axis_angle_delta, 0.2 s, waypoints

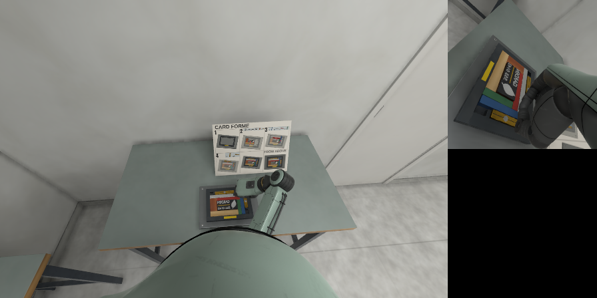R 492 -23 68, 20 0 -98, -1 100 0, 0, tips 21 49 128, 25 61 130, 8 54 77, -14 52 68. Base. Head 10 50. Camera 106 12 877, 63 11 -77, 17 -99 0

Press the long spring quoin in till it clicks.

position: 1.6 6.2 0.0; rotation: 0.18 -0.98 -0.04 0.6; gripper: 0.1; thumb: 0.3 1.2 -0.7; index: 0.2 -1.0 -0.6; middle: 0.0 0.0 0.0; ring: 0.0 0.0 0.0
base: -0.1 0.0 0.0
head: -0.3 0.0
